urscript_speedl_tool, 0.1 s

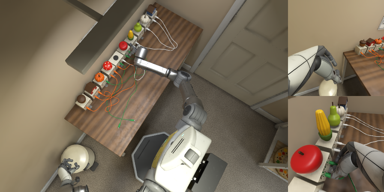R -19 1462 798, -59 81 3, 51 34 79, 3, tips 17 37 121, 19 64 122, 7 48 68, -11 46 61. L -344 1311 -25, 30 84 46, 84 0 -54, 5, tips 17 -36 122, 18 -66 124, 7 -47 80, -11 -44 72. Base. Camera 1513, 5 96 29, 100 -6 0

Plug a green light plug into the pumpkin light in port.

speedl(in_tool([-0.046, -0.081, -0.040, 0.26, -0.30, -0.58]), a=5) # right
rq_move(245) # right
set_thumb([0.000, 0.000, 0.000]) # right
set_index([0.000, 0.000, 0.000]) # right
set_middle([0.000, -0.014, 0.026]) # right
set_ring([0.000, -0.004, 0.016]) # right
speedl(in_tool([0.000, 0.000, 0.000, 0.00, 0.00, 0.00]), a=5) # left
rq_move(244) # left
set_thumb([0.000, 0.000, 0.000]) # left
set_index([0.000, 0.000, 0.000]) # left
set_middle([0.000, 0.000, 0.000]) # left
set_ring([0.000, 0.000, 0.000]) # left
set_base([0.000, 0.000, 0.00])
